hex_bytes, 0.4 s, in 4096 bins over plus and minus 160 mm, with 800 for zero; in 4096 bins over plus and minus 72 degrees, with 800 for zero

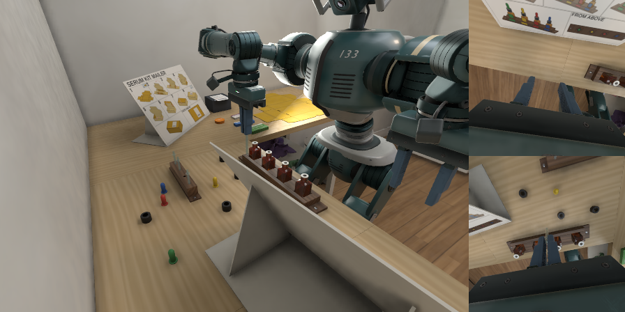R 22 261 607, -1 100 0, -49 0 87, 5. L 294 260 326, -1 100 -1, -49 0 87, 47. Base. Camera 454, -2 49 87, 100 4 0

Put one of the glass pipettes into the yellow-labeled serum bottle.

4645A8847809808801FEE80080080080080080091A800800800
